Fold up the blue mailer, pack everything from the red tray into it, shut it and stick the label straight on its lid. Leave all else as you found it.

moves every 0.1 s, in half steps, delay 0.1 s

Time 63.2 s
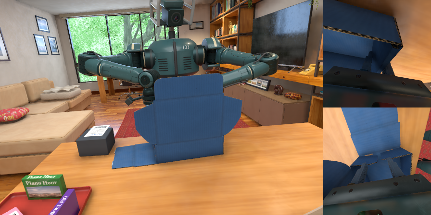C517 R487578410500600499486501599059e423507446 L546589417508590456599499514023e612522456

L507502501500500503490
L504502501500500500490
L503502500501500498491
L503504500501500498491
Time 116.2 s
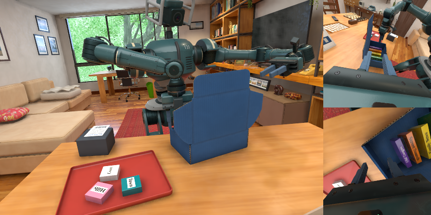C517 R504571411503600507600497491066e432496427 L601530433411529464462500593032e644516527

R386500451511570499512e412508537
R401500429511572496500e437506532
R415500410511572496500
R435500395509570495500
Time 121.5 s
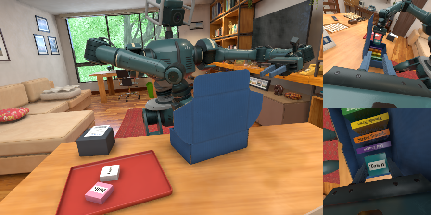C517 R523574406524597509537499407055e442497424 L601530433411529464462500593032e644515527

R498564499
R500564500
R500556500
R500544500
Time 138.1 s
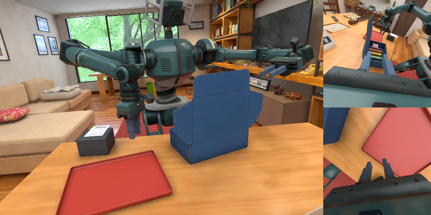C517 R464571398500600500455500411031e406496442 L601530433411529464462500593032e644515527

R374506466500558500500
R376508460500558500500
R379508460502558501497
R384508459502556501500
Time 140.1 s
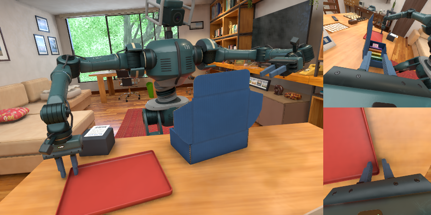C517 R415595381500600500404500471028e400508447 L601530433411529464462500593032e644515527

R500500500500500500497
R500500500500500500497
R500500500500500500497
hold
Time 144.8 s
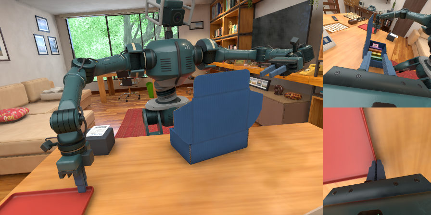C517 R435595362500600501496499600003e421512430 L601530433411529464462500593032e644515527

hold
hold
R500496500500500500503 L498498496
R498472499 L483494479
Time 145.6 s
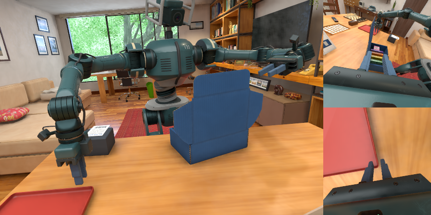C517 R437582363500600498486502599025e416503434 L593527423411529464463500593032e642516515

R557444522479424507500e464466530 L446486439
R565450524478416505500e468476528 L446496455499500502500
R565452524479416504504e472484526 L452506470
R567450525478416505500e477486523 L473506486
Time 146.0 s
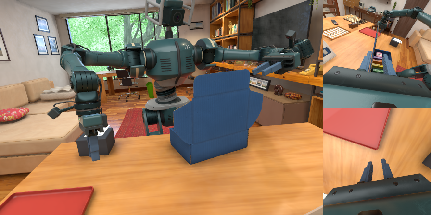C517 R449569368502598482433515573030e408497440 L581525411411529465463500593032e638517504

R566452526478418505500
R567452528478416505500
R569452526479416504505
R566452526479418504500
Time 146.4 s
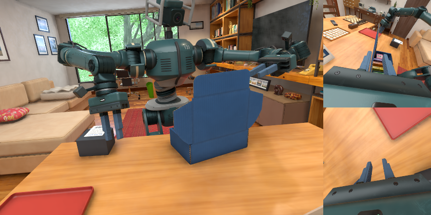C517 R462559373512595471405519523030e405496443 L579525410411529464463500593032e638517504

R566454526478416503500
R564456525478416503500e496494505 L500500500
R563458527480416502504e503490500
R560458524480414499500e507496495
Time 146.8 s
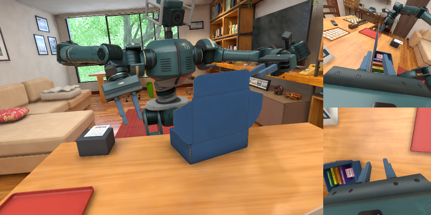C517 R479548379532589469414514451039e404495445 L579525410411529464463501593032e638517504

R555462521480414499500e510500490
R549468518482414496500
R543472513485414493500
R529480502489414489500
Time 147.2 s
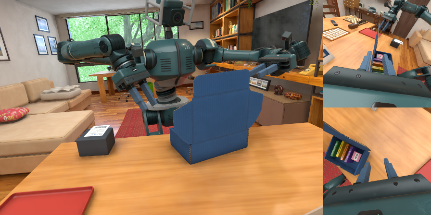C517 R491540384550585484462505407039e407496441 L579525410411529464463501593032e638517504

R518490494493414487500
R521500489497418485500
R534506486498428486500
R550510488497456490500 L500500500
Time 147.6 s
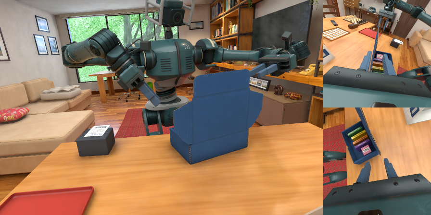C517 R496538382560578516524501403039e420500432 L579525410411529464463501593032e638517504

R553512494498484496500
R532508498
hold
hold
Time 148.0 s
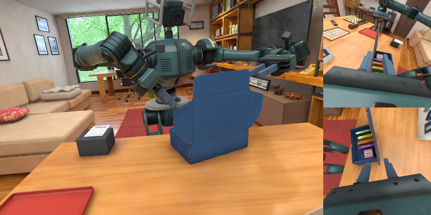C517 R505539381560577524538500407039e427501428 L579525410411529464463501593032e638517504

hold
hold
R501500498
Re503490500
R500500500 L501500498
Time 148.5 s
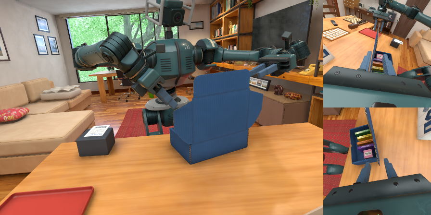C517 R505540381560577523537500407039e427500428 L579525410411529464463501593032e638517504

L503498500
hold
L500500500
hold
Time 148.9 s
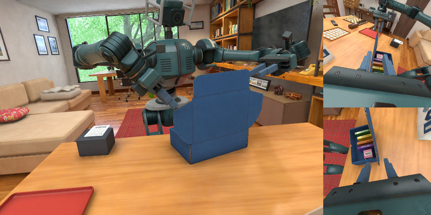C517 R505539381560577523537499407039e427500428 L579525410411529464463501593032e638517503

L488504496500500500497
L467508487
L454510481
L451510479
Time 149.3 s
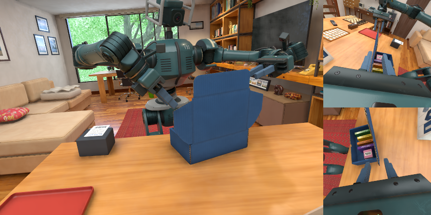C517 R505540381560577523537499407039e427500428 L573527407411529464463501593029e637518500

L462508483500500500471
L483504492
hold
hold
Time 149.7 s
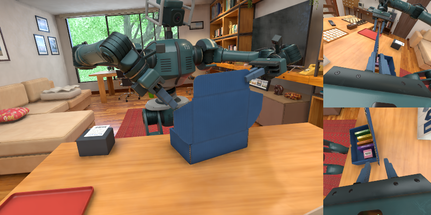C517 R505540381560577523537499407039e427500428 L568528405411529465463500593006e635518497

hold
hold
L498500506487500494500
L495502516460500483500
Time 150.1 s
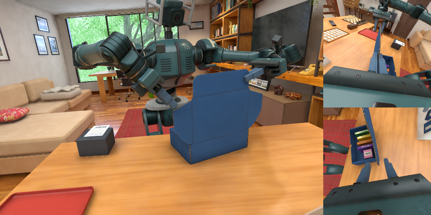C517 R505540381560577523537499407039e427500428 L568528405412529463463505593002e636518498

L491504524436500475500
L490508525424502470500
L490512525415502469500
L491514524412500466500
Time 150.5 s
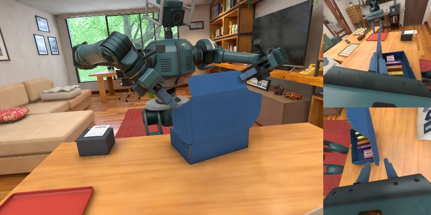C517 R505539381560577523537499407039e427500428 L566529410417525451468552579002e638522506

L493516522412500466500
L494518518414500467500
L494518513412498466500
L497520510412498466500
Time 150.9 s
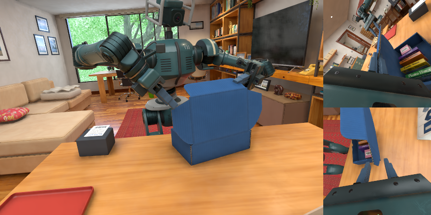C517 R505540381560577523537499407039e427500428 L564534415422507438492597522002e637537518

L499522507410498465500
L502522501412498466500
L501520498416498467500
L502518497424498470500
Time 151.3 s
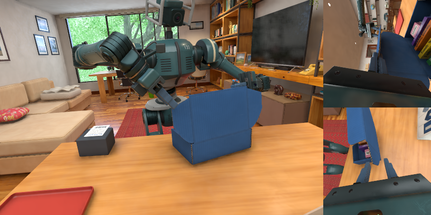C517 R505540381560577523537499407039e427500428 L564539416421488440517590460002e625559521

L501508498460498486500
L498492499515498507500
L497480500557500522500
L497474498578502531500
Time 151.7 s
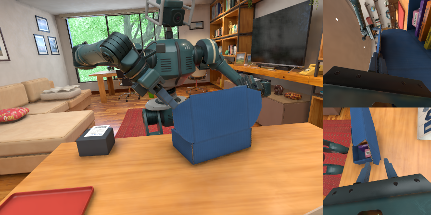C517 R505540381560577523537499407039e427500428 L564540416421487440518589457002e622562521

L499474494587502535514
L503474490590502535507
L505478491578502531510
L506486492557500522500
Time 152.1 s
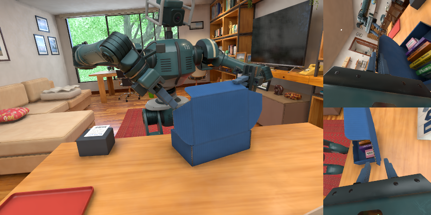C517 R505540381560577523537499407039e427500428 L565533414421508439489596526009e638536516

L505492497537500514521
L506494499524500509500
L514494508513500503500
L529494521504500501500
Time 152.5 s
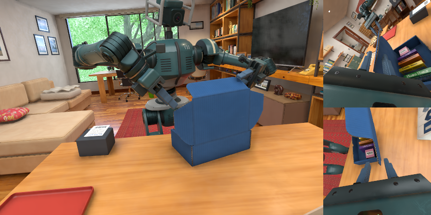C517 R505540381560577523537499407039e427500428 L567531414421515441482587545030e640530516

L543494529494506495500
L551496533484514485500
L550502524470526471500
L543508513452540454503
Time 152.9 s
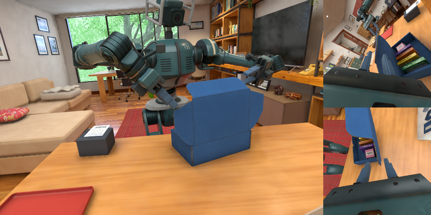C517 R505539381560577523537499407039e427500428 L576530420418516445493592539030e641529522

L541512507441548446504
L542514502438550443500
L539516503439550442500
L536516500439550442500
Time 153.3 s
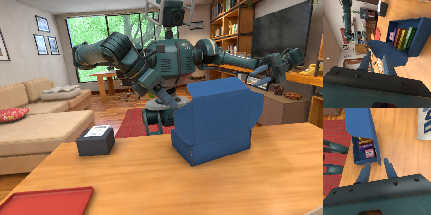C517 R505540381560577523537499407039e427500428 L585533422412532466538592490034e639531515

L525516494439552442503
L513516487439550442500
L504516482439550442500
L497514478439550442500e490478467
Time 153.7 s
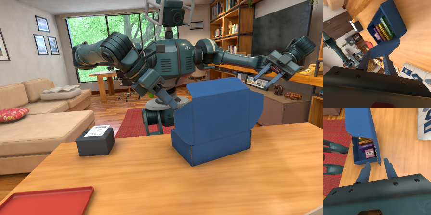C517 R505540381560577523537499407039e427500428 L590537420424561478556545430037e636527503

L496512476444546448503
L496510479452540454500
L497506485465528467500
L498500493484514485500
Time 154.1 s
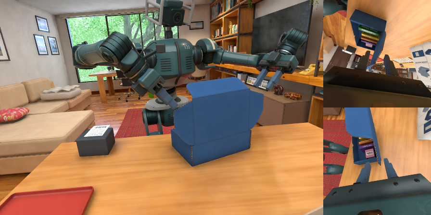C517 R505540381560577523537499407039e427500428 L589539416440576475540501408040e635524499

hold
hold
R513508506492500497497 L496510489496498499496
R525518510487500494494 L491520480491498498493
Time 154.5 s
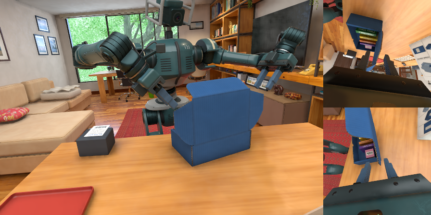C517 R506540381560577522537497407038e426500429 L588540414442577472537495407040e634524498

R530528511491500495500 L482528481
R529532508497500498497 L477532484497500500497
R528532507498500499500 L476532486
R525530507500500500470 L479528488500500500470
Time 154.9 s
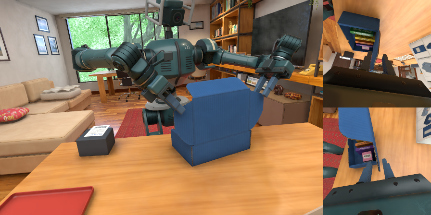C517 R511546383562576518537492407030e426502428 L585546411443576470537492408030e633527497

R513518506500500500500 L487516494
hold
L500500500
hold
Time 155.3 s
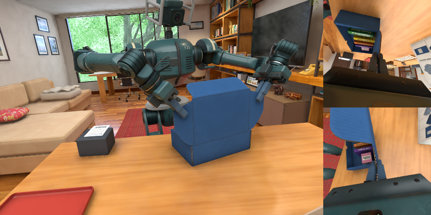C517 R514549384562576518537492407003e427504428 L582549410443577471537492407003e632528495

hold
R500498500500504500500 L500500500500496500500
R501498506500524497500 L496500505499476502500
R500500513500546497500 L491500511498454503500
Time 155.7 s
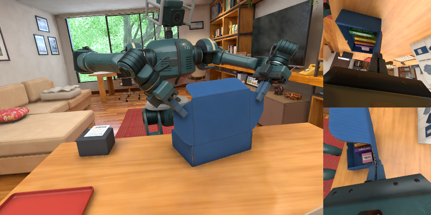C517 R514549384563576516533493406002e427504428 L582549410444576469540492409002e632528496

R498500519500560497500 L488500516496440505500
R501500518501566496500 L486500514498434506500
R504500518502562497500e469454526 L484498513499438507500
R505500517502554497500e490450515 L485498509501448506500
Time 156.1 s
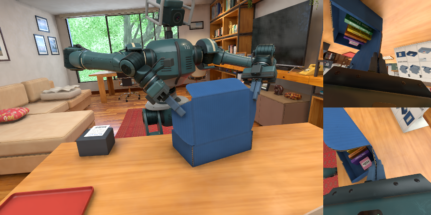C517 R513550388566574483483493402002e414498436 L580549413464574443580493441002e637529506

R506502515502550497500 L485498506501450506500
R506502515502548497500e506476502 L483500505499452504500
R509502515502546497500e511502493 L482498504499452504500
R510502513502548497500e514520486 L483498502498452506500
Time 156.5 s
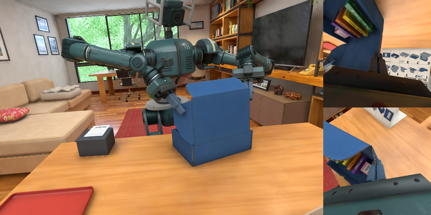C517 R514550391558573463451495413002e413492437 L578549414484573433595494471002e636530505

R511500511502550497500e529524477 L482498501498452506500
R511500509501540498500 L484498500498460506500
R504500501500498500500 L496498499499502502500
R496502492499456504515 L508498496501544498514
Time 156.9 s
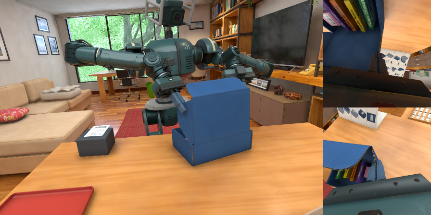C517 R515550392548572450430497429002e416496434 L576550415501572431600496497002e631532497

R495500491498444506509e478484518 L511496496501556496509
R494500488498446506500 L512500494501554496500
R492498484498450503511 L514500496501550496512
R490498487498458503500 L512498497500542497500
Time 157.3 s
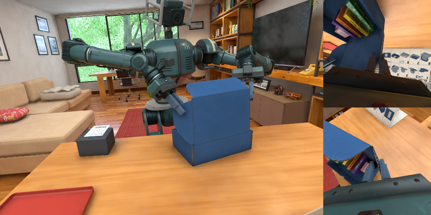C517 R514550390562573472464494407017e413495437 L578549414475573437590494457014e637529505

R491496493498468503513 L510494500500532497515
R490490497499478502500 L512490504500522497500
R484484500500484500500 L514484511501514498500
R472468503500490500500 L518470522501510498500
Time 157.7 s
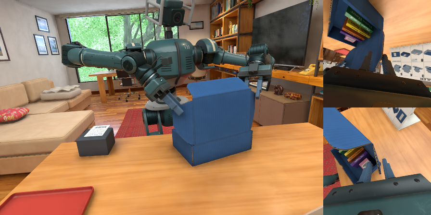C517 R512548389565574482481493402030e412498437 L580547414465574442581493442029e638528507

R462460506500494500500 L523460529500508500500
R466468501500488500500 L524470524500512503500
R476486489502478497500 L524486509499522504500
R485510473508460493500 L529510490501538508500
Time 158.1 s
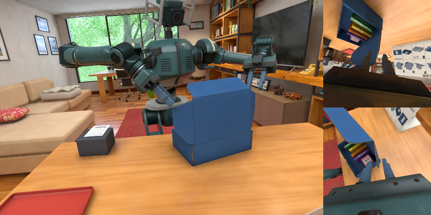C517 R504541389568573490492494400030e408499440 L586540419457573447574494433029e640524513

R491526463510446490503 L534526476499552514503
R495530458508442486500 L534532473498556516500
R494526462508446486500 L533528478496552515500
R496516479505468491500 L517516488497534508500
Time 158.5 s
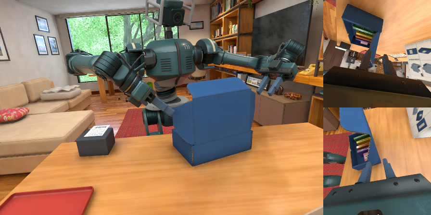C517 R503546380571566525533500405033e422507430 L593546415431565468542500409032e636529505

R498506493
hold
L502500501
hold
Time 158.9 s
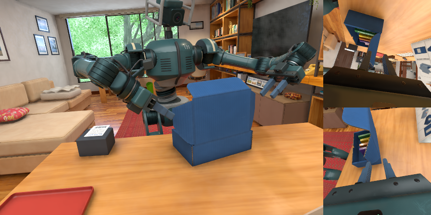C517 R502547380571564528537500407033e425508429 L594546414429564471537499407032e635530503

R500500500500500500500
hold
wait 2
R521512499500480500503 L487512484502524501503
R543522503500460500500 L471522472502546501500
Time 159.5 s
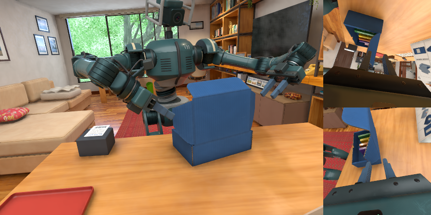C517 R504547380570564532542499409034e429509427 L593547413427564476531500405035e633530499

R553522517502450501500 L455522477500554500500
R548512533500452500507 L445512495500550500508
R539506544500466500500 L444504507500536500500
R531506542500484500506 L451504510498518499506
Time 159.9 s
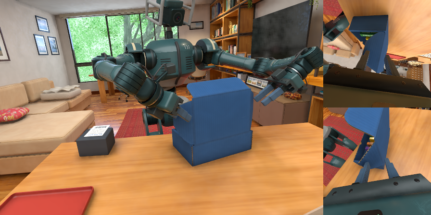C517 R513551384556564552568499427044e446511422 L583550411423564502498500400044e624529485

R530506536500494500500e493494499 L454506507
R530508534 L455506505
R522512533 L461512510
R510520536 L468518521500500500500
